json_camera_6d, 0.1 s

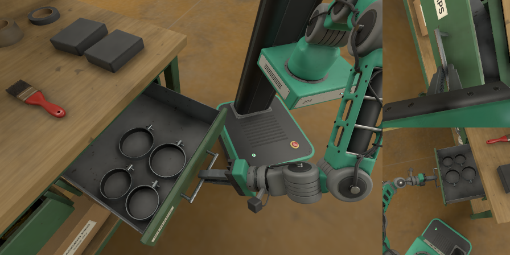R 40 149 590, -81 10 58, -48 -69 -54, 11. Camera 629, -2 -55 -83
{"arm": {"position": [0.040, 0.149, 0.590], "rotation": [-0.346, 0.717, -0.605, -0.479, -0.690, -0.543], "gripper": 0.011}}

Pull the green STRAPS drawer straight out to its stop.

{"arm": {"position": [0.072, 0.164, 0.581], "rotation": [-0.344, 0.718, -0.605, -0.482, -0.688, -0.543], "gripper": 0.000}}
